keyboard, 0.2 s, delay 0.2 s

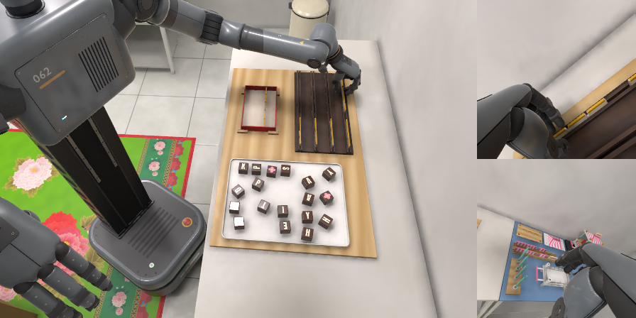R -239 435 130, 0 100 -1, 82 -1 -57, 96, tips 17 -13 122, 29 106 123, 6 107 125, -18 107 121. L 334 850 849, 0 100 1, -100 -1 9, 17, tips 17 -30 123, 25 -63 125, 6 -64 124, -13 -40 66. Camera 890, -3 83 56, 100 3 0

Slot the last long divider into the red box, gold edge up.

L> x9 thumb 0 -2 0 index 0 2 0 middle 0 3 0
